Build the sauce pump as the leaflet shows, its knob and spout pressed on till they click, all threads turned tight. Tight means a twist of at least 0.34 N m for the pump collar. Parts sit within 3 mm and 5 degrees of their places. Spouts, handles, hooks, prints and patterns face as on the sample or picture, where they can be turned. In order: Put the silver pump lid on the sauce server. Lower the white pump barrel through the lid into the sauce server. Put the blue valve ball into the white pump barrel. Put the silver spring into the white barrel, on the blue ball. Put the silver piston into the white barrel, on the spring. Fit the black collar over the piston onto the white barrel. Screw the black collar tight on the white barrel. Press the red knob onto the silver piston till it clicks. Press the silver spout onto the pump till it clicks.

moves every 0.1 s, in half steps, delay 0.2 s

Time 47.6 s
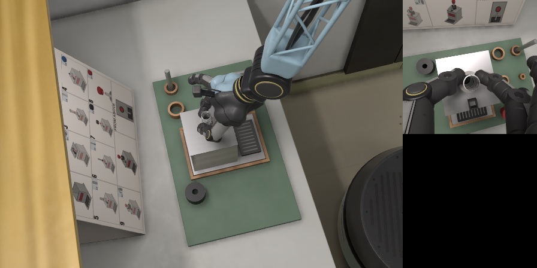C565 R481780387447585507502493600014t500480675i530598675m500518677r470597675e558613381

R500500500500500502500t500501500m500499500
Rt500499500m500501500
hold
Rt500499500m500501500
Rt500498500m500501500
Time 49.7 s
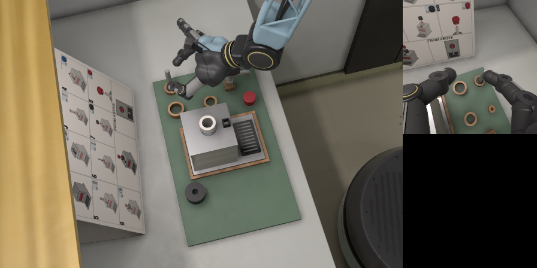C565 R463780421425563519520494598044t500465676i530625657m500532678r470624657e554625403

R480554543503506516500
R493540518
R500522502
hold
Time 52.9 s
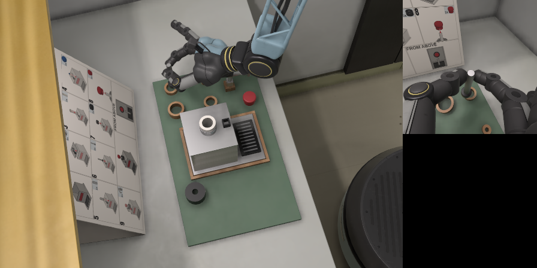C565 R460787428417551523523494597006t500484674i530610669m500514677r470611668e547641409

R543430428500488500500r500492505
R545432426500488500500i500494503r500492504
R545432426500490500500e535430461
R544434424500490500500e537432458
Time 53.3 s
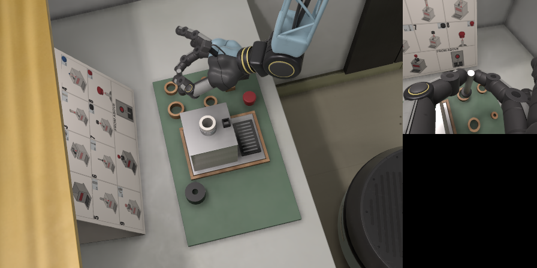C565 R469771413416551517516494599006t500484674i530602673m500514677r470602673e554625404

R544440422500490500500i500497501r500497501e537438460
R546446424500490500500e536444464
R542462433500492500500i500496501r500498501e526460466
R532482445500494500500
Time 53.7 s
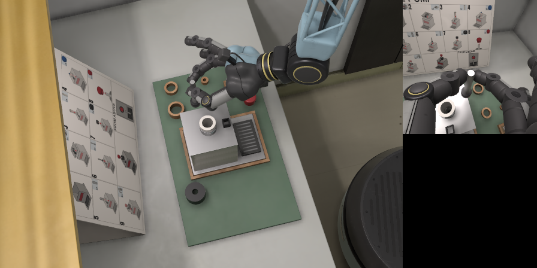C565 R478758397415551511509494599006t500484674i530598675m500514677r470596676e561611396

R518506466
R507518484
R504516497
hold
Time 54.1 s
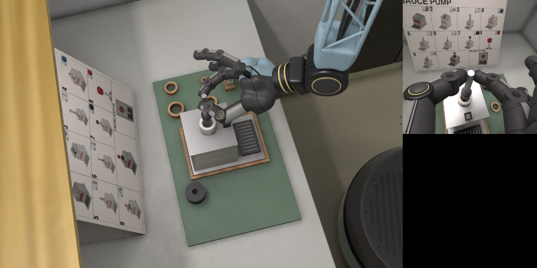C565 R484756388415551508506494600006t500484674i530595676m500514677r470595676e564606390

R500500500
hold
hold
R500504502
R498510502
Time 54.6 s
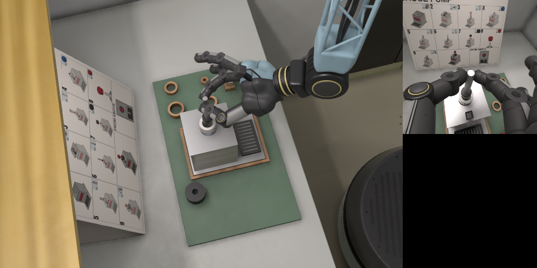C565 R484757387414551508506494600006t500484674i530595676m500514677r470595676e563608390

R498514502
R498516502
R500516502
R500514500
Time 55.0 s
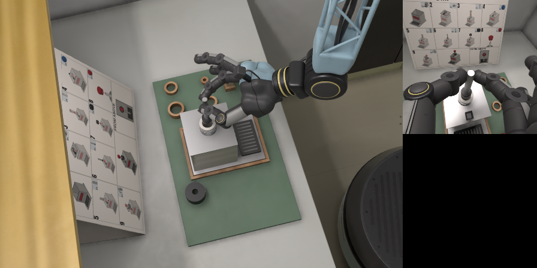C565 R484759388414551508506494600006t500484674i530595676m500514677r470595676e562610391

R500510500
R500508500
R500506500
R500504500
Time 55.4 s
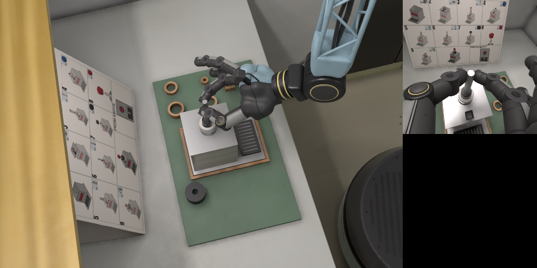C565 R484762388415551508506494600006t500484674i530595676m500514677r470595676e560612391

R500504500
R500504500
hold
hold
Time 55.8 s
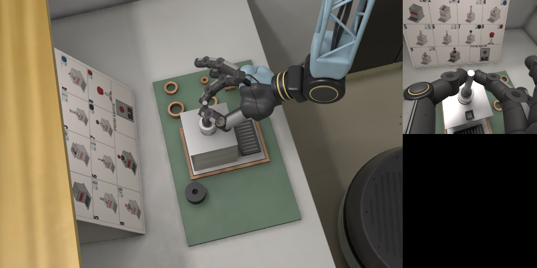C565 R484763388414551508506494600006t500484674i530595676m500514677r470595676e559613391

hold
R500514500
R500528500
R502544500
R502556500
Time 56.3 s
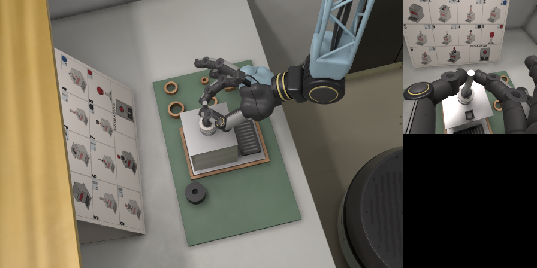C565 R483764388414551508506494600006t500485674i530595676m500514677r470595676e558614391

R500562500
R500558500
R502548500
R502538500
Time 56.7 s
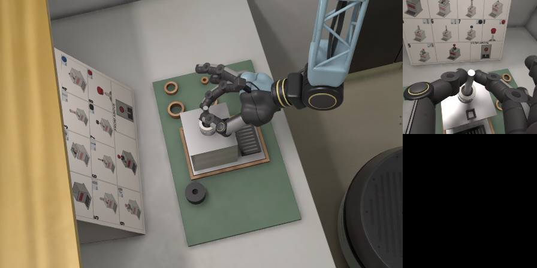C565 R483771388414550508506494600006t500485674i530595676m500514677r470595676e554621392

hold
R500520502
hold
hold
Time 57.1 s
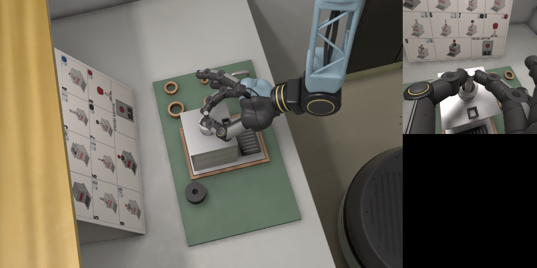C565 R483776387414550508506494600006t500485674i530595676m500514677r470595676e551626392

R500508500499500496500t500521490m500466481e501496494
R502502500499500494500t500507497m500487495
R500500500t500499500m500499500
Rm500499500
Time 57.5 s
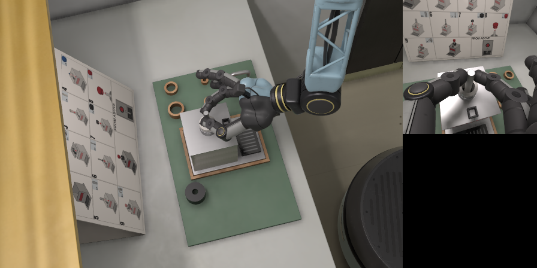C565 R483775388414551508506494600006t500485674i530595676m500514677r470595676e551625392

Rm500500499
Rt500500499m500500499
R500498500t500498500i500502499m500503500r500502499
R500492500t500492500i500511495m500508500r500511494
R500484500t500485501i500516491m500513500r500517491
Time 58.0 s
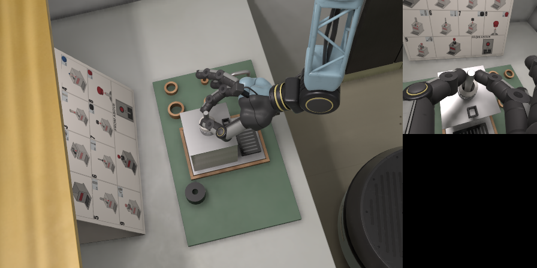C565 R483775388415552508506494600011t500482674i530595676m500517677r470595676e552624392

R502478500t500484501i500521488m500513500r500517490
R499474494504498497500t500485501i500519487m500512500r500516489
R496472489511492496500t500487501i500514490m500511501r500514490
R492478479530478488500t500488501i500507494m500511501r500511492
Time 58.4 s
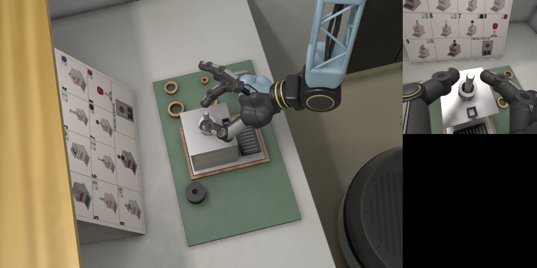C565 R484772387415553508505494600037t500469675i530614666m500529678r470611667e554621392

R490486471547464481500t500488500i500504497m500512500
R487492466562450472500t500487500i500501499m500512500r500502498
R487496466569440468500t500487500i500502498m500512500r500501499e528464395
R485496466571432468500t500492500r500503497e529470397
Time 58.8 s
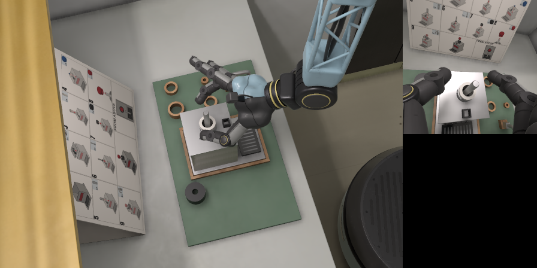C565 R482768383420559506485470594063t500456676i530623659m500542678r470623658e557614383

R485496466571426468500e526478405
R485498466569422468500
R487500466565420469500
R487502466559416470500
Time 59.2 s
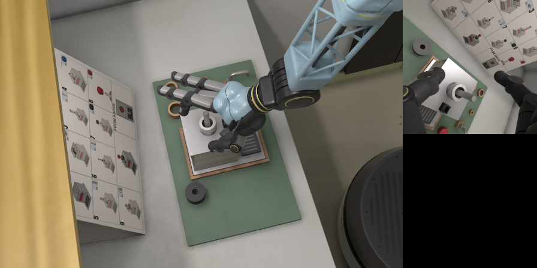C565 R479768376433574503437441550082t500446676i530624657m500551678r470622659e563608363

R486504468555414469500
R486508472550416472500
R489512474542420475500
R491514475534426477500
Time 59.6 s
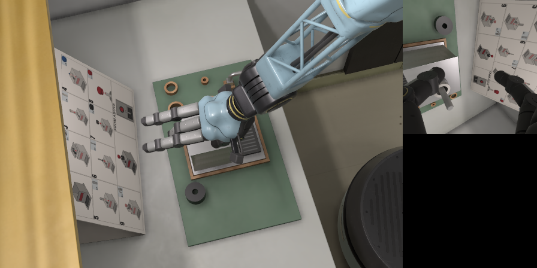C565 R477769368449586501416451478082t500446676i530625657m500552678r470622659e565607356

R490514482526432479500
R491514485523436481500e477524612
R493514487521436482500e476532605
R495516483519434482500e475542603
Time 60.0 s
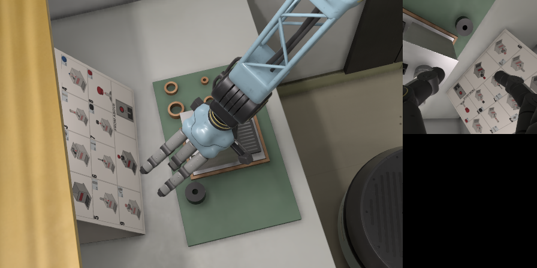C565 R475772364463593501435475428082t500446676i530625657m500552678r470622659e561609371

R493518487517434480500e474550599
R494522489515432481500e472560589
R494522489513430481500
R494524489511428482500
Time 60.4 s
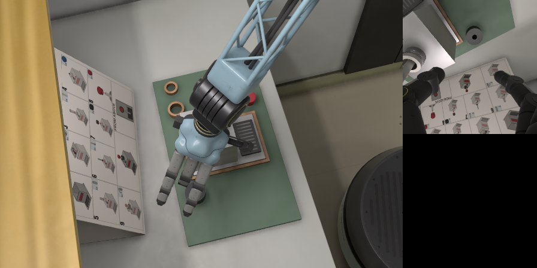C565 R474776361476597500474494404082t500446676i530625657m500552678r470622659e556617391

R494524491508426480500
R494526491508424480500
R496528491506428480500
R496534489503442485500
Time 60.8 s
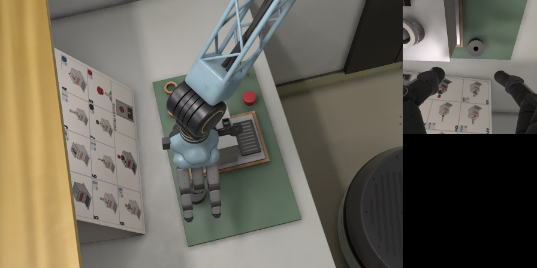C565 R473781359490600500526502403082t500446676i530625657m500552678r470622659e551630405

R496542491500460490500
R496560491501480496500
R498578488
R498594488500500500500e477568484
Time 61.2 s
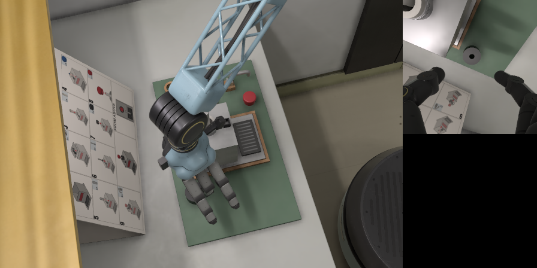C565 R473788357501600500559500420082t500446676i530625657m500552678r470622659e546644409

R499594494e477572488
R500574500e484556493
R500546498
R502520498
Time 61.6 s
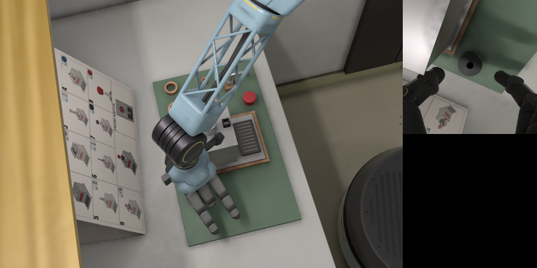C565 R472807356501600500560499420082t500446676i530625657m500552678r470622659e541658406

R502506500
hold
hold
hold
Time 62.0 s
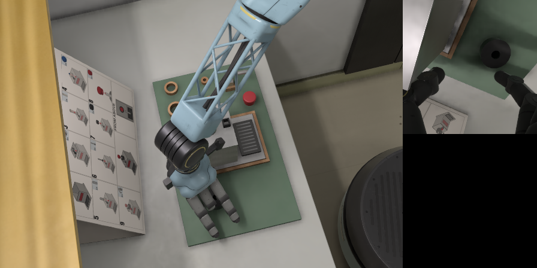C565 R472811355501600500560500420082t500446676i530625657m500552678r470622659e540662405

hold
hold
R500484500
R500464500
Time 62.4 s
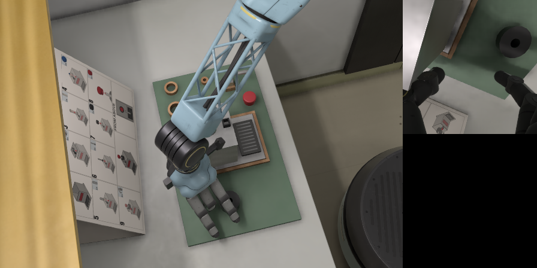C565 R472811355501600500560500420082t500446676i530625657m500552678r470622659e540662405

R502432500
R504412499
R506410499500502500500
R508424498500510500500
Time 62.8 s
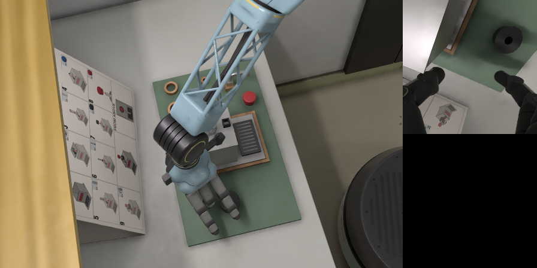C565 R472802355500600500560500420082t500446676i530625657m500552678r470622659e541657406

R509440496500528500500e516452501
R509450496500548500500
R517462495500558498500
R523474493500562498500
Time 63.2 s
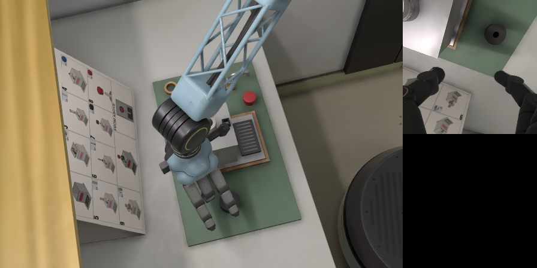C565 R474787355500600500549500413082t500446676i530625657m500552678r470622659e546644407

R527494491500562500500
R529514490500562500500
R527528491500560500500
R523532493500560500500
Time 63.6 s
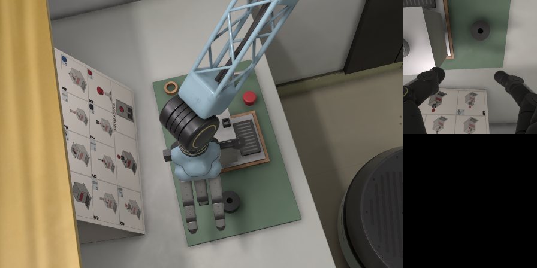C565 R479783353499600500506500400082t500446676i530625657m500552678r470622659e548635402

R521534494500562500500
R521534494500562498500e493504467
R519534494500560500500e493506467
R518536497500560500500
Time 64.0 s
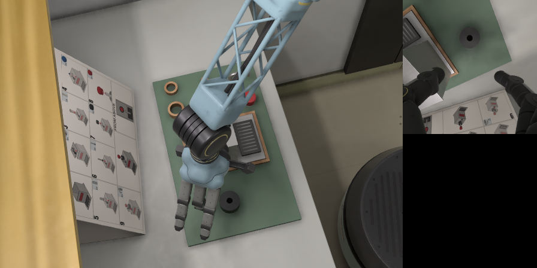C565 R483790352500600500463500407082t500446676i530625657m500552678r470622659e548633394

R519536494500562500500
R519536494500562500500
R517536495500560500500
R513536495500560500500
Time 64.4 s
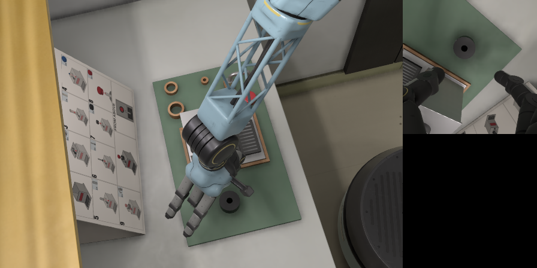C565 R487797350500600500426500432082t500446676i530625657m500552678r470622659e546634387

R514540497500560500500
R512542498500556500500
R510540498500538500500
R504534499500520500500
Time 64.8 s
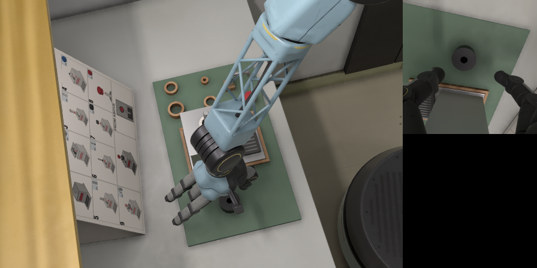C565 R490805350500600500405500470082t500446676i530625657m500552678r470622659e545636378

R502520500
R500506500
hold
hold
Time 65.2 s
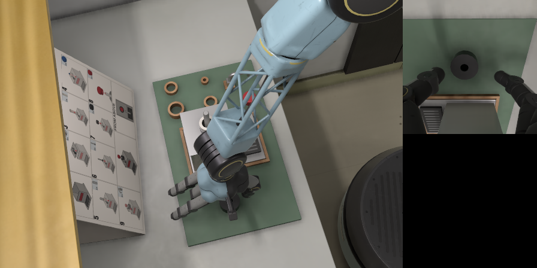C565 R491811349500600500401500484082t500446676i530625657m500552678r470622659e543641374

R506506499t500504500m500497500r500502498
R510512498t500507500m500493500
R513522495t500510500m500490500
R511528496t500512500m500488500
